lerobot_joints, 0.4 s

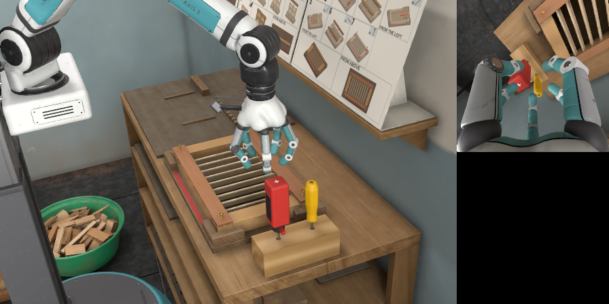R joints 49 42 81 1 58 -49, 475 -470 263, 0 1 -100, 100 -1 0, 62, tips 0 -39 146, 37 -12 146, 22 31 146, -23 32 146, -37 -12 146. Torso joints 752. Base. Camera 82 -1422 882, 27 82 -50, 93 -35 -8
{"j1.pos": 48.8, "j2.pos": 41.6, "j3.pos": 80.6, "j4.pos": 0.6, "j5.pos": 58.0, "j6.pos": -48.8, "grip.pos": 39, "thumb_x.pos": 0.0, "thumb_y.pos": -39.0, "thumb_z.pos": 146.4, "index_x.pos": 37.2, "index_y.pos": -11.8, "index_z.pos": 146.5, "middle_x.pos": 22.4, "middle_y.pos": 31.1, "middle_z.pos": 146.0, "ring_x.pos": -22.9, "ring_y.pos": 31.5, "ring_z.pos": 146.3, "little_x.pos": -36.8, "little_y.pos": -11.6, "little_z.pos": 146.2, "t1.pos": 752.1, "forward.pos": 0.0, "left.pos": 0.0, "turn_left.pos": 0.0}

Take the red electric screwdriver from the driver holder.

{"j1.pos": 50.6, "j2.pos": 48.9, "j3.pos": 69.5, "j4.pos": 0.1, "j5.pos": 61.6, "j6.pos": -50.3, "grip.pos": 39, "thumb_x.pos": 0.0, "thumb_y.pos": -39.2, "thumb_z.pos": 146.4, "index_x.pos": 37.4, "index_y.pos": -11.8, "index_z.pos": 146.4, "middle_x.pos": 22.0, "middle_y.pos": 30.7, "middle_z.pos": 146.0, "ring_x.pos": -22.9, "ring_y.pos": 32.0, "ring_z.pos": 146.3, "little_x.pos": -36.3, "little_y.pos": -11.5, "little_z.pos": 146.1, "t1.pos": 752.1, "forward.pos": -0.1, "left.pos": 0.2, "turn_left.pos": 0.0}
